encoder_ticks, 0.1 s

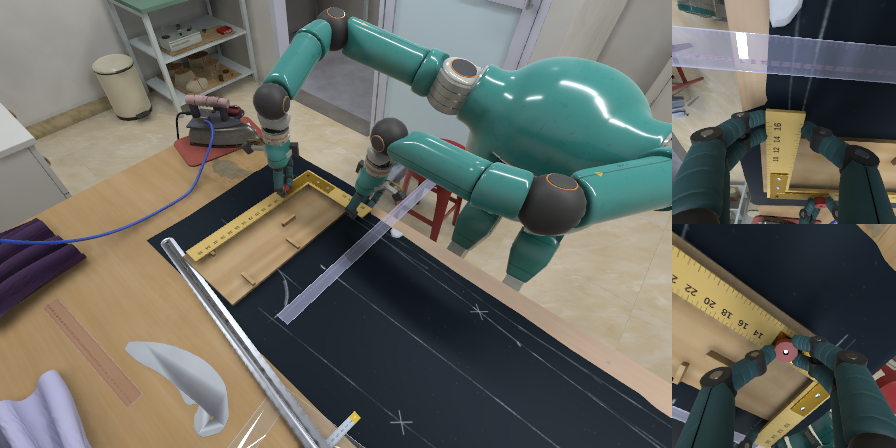R joints 120 104 -92 102 103 -81 164, 476 -446 43, 1 0 -100, -78 -63 -1, 15, tips 0 -16 145, 12 16 146, -12 16 146. L joints 131 6 -79 74 -85 73 97, 390 -267 26, 2 -23 -97, 100 2 1, 35, tips 0 26 145, 12 -25 146, -12 -26 146. Torso joints 334. Base. Camera 895 105 672, -49 -44 -75, -67 75 0
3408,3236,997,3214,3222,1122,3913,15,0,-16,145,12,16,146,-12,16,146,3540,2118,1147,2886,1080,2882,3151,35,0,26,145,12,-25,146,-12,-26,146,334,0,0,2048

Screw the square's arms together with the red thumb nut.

3408,3237,998,3214,3222,1122,3912,22,0,-21,145,12,20,146,-12,20,146,3540,2118,1147,2887,1080,2883,3152,20,0,14,141,12,-16,144,-12,-16,144,334,0,0,2048
